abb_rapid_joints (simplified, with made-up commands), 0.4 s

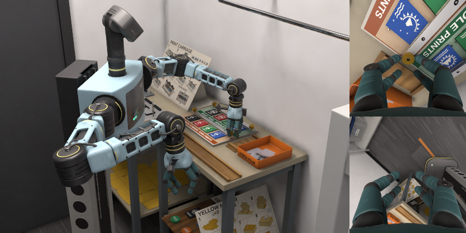R joints 89 88 -78 137 90 -91 -131, 364 -298 191, 17 0 -98, -98 0 -17, 30, tips 19 -23 131, 19 23 131, -19 23 131, -19 -23 131. L joints 45 73 -56 99 -103 82 107, 440 398 30, -1 0 -100, 12 99 0, 27, tips 19 21 131, 19 -22 131, -19 -21 131, -19 21 131. Torso joints 734. Base. Camera 636 -1456 1018, -22 87 -44, 97 24 -2
T_ROB_R: MoveAbsJ [89.2,88.2,-78.3,137.2,90.3,-90.8,-131.2], v10, fine, tool0;
T_ROB_R: g_MoveTo 30.1;
T_ROB_R: Set_thumb [18.7,-23.1,131.2];
T_ROB_R: Set_index [18.6,23.2,130.9];
T_ROB_R: Set_middle [-18.6,22.9,131.3];
T_ROB_R: Set_ring [-18.6,-22.9,131.3];
T_ROB_L: MoveAbsJ [44.8,73.3,-56.2,99.4,-103.3,82.2,106.6], v10, fine, tool0;
T_ROB_L: g_MoveTo 27.0;
T_ROB_L: Set_thumb [19.1,21.2,130.6];
T_ROB_L: Set_index [18.6,-22.0,131.4];
T_ROB_L: Set_middle [-18.6,-20.8,130.5];
T_ROB_L: Set_ring [-18.6,21.0,130.5];
Set_torso [734.0];
Set_base [0.0,0.0,0.0];

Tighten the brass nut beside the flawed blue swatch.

T_ROB_R: MoveAbsJ [89.2,88.2,-78.3,137.1,90.4,-90.8,-131.3], v10, fine, tool0;
T_ROB_R: g_MoveTo 30.4;
T_ROB_R: Set_thumb [18.7,-23.0,131.1];
T_ROB_R: Set_index [18.6,23.9,131.5];
T_ROB_R: Set_middle [-18.6,22.9,131.2];
T_ROB_R: Set_ring [-18.6,-23.5,130.6];
T_ROB_L: MoveAbsJ [41.5,75.5,-53.3,99.0,-102.5,81.6,164.6], v50, fine, tool0;
T_ROB_L: g_MoveTo 26.9;
T_ROB_L: Set_thumb [19.1,21.1,130.5];
T_ROB_L: Set_index [18.6,-22.1,131.4];
T_ROB_L: Set_middle [-18.6,-21.1,130.6];
T_ROB_L: Set_ring [-18.6,21.3,130.6];
